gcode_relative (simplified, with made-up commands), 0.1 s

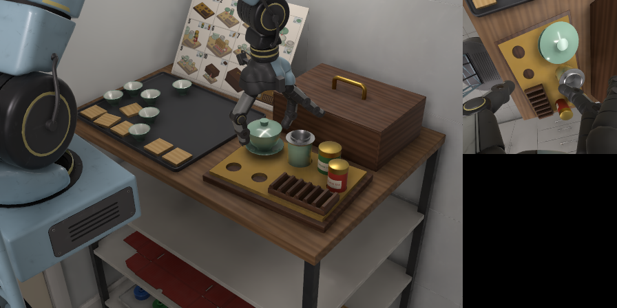R 623 40 149, 5 0 -100, 97 -24 5, 86, tips 0 -62 176, 30 125 157, 0 47 177, -30 122 160. Base. Camera -198 -745 838, 56 62 -56, 73 -68 -3

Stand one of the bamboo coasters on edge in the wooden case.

G91 G1 X-5.9 Y14.8 Z0.3 A0.2 B0.0 C1.0 S72.0
M100 (thumb) 0.0 2.6 0.0
M100 (middle) 0.0 3.0 4.0
